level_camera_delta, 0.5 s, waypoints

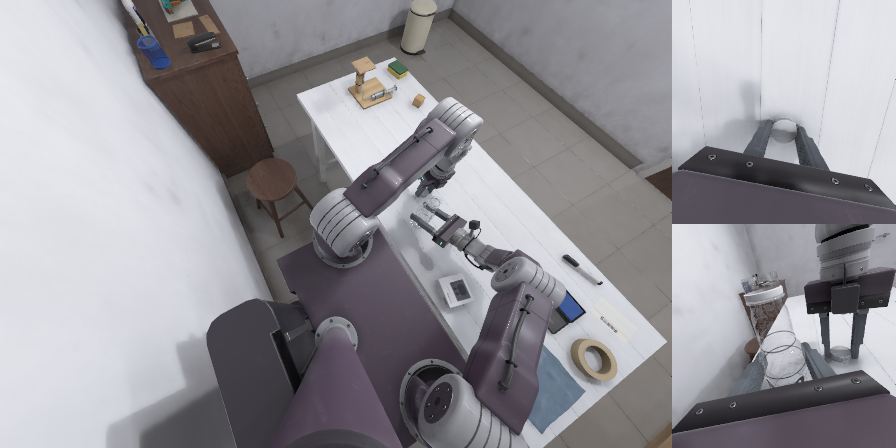R 308 750 340, -63 26 73, 75 0 66, 59. L 359 808 454, 0 100 0, 95 0 32, 40. Camera 826, 0 93 36, 100 0 0

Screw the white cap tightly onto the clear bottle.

R500502500500501500490 L500390480500450500491
